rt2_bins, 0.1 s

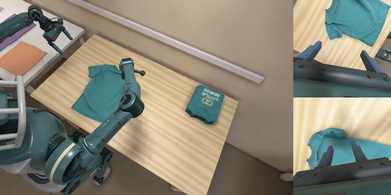R 582 -140 931, 7 1 -100, -81 -59 -6, 50. L 526 262 1103, 11 -36 -93, -96 -28 0, 110. Base. Camera 110 -490 1844, 42 20 -89, 49 -87 3

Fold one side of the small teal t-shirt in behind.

0 129 127 124 128 130 113 139 128 128 128 128 128 128 1 128 128 128
